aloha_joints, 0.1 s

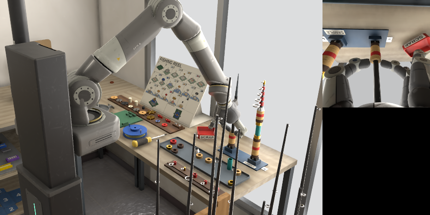R joints 27 43 4 104 -128 -14 30, 683 -214 101, 46 1 -89, 9 99 7, 25, tips 0 -28 158, 30 107 171, 0 21 161, -30 94 176. Torso joints 795. Base. Camera -603 -1043 856, 65 65 -39, 71 -70 1
[0.468, 0.758, 0.066, 1.808, -2.234, -0.249, 0.516, 0.17, 0.000, -0.028, 0.158, 0.030, 0.107, 0.171, 0.000, 0.021, 0.161, -0.030, 0.094, 0.176, 0.795, 0.000, 0.000, 0.000]

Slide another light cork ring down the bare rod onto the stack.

[0.468, 0.758, 0.066, 1.808, -2.234, -0.249, 0.517, 0.22, 0.000, -0.030, 0.158, 0.030, 0.115, 0.165, 0.000, 0.026, 0.160, -0.030, 0.109, 0.168, 0.795, 0.000, 0.000, 0.000]
